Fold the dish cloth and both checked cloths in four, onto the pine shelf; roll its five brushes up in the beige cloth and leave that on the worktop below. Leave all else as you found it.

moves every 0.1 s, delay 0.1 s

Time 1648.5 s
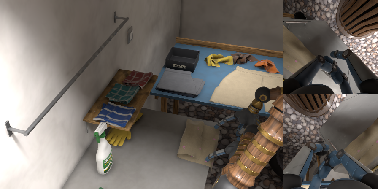C536 R624828599464593494412468535113t500480677i475500612m500613678r517500645e742725575 L604825542482596520593523470104t500512677i475500612m500388678r517500645e571737437

hold
R501501499
hold
hold
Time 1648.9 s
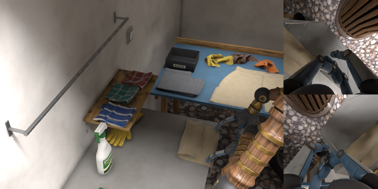C536 R624829599465594493412470536113t500480677i475500612m500613678r517500645e741725574 L605826542485597520593521471104t500512677i475500612m500388678r517500645e571737437

L501501500
R501501500 L501502500
R501503500 L501503499
R500504499 L500503499
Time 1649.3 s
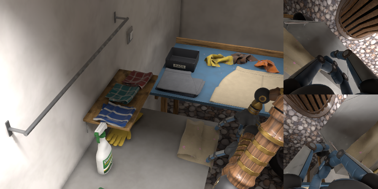C536 R624829599465594493412470536113t500480677i475500612m500613678r517500645e741725574 L605827542485597520593521471104t500512677i475500612m500388678r517500645e571738437

R500503499 L500503499
hold
L501500500
hold
hold
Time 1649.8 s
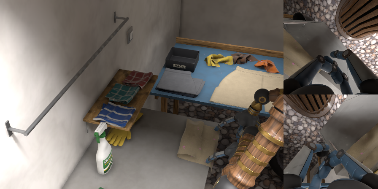C536 R624831599465594493412470536113t500480677i475500612m500613678r517500645e741726575 L605828542485597520593521471104t500512677i475500612m500388678r517500645e571738437

R499499500 L499500500
R498499501 L498500500
R497500501 L498500500
R496500501 L497499500
